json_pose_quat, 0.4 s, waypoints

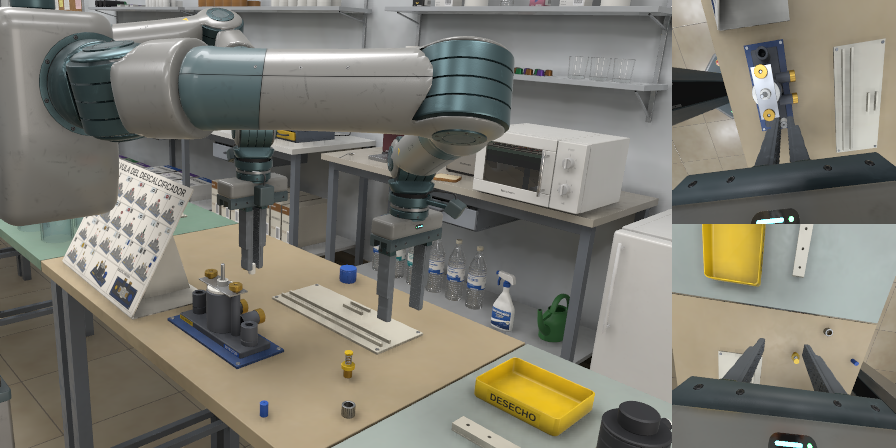R 497 -378 151, 0 0 -100, -100 0 0, 70. L 392 -88 169, 0 1 -100, 100 0 0, 13. Base. Camera -276 -1027 590, 66 70 -28, 74 -67 5
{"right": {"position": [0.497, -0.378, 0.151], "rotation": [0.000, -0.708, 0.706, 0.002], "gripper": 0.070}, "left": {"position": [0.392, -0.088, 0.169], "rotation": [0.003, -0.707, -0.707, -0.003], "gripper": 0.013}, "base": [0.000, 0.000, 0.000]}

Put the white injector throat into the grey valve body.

{"right": {"position": [0.497, -0.378, 0.150], "rotation": [0.000, -0.708, 0.706, 0.001]}, "left": {"position": [0.361, -0.126, 0.111], "rotation": [0.002, -0.707, -0.707, 0.001], "gripper": 0.008}}
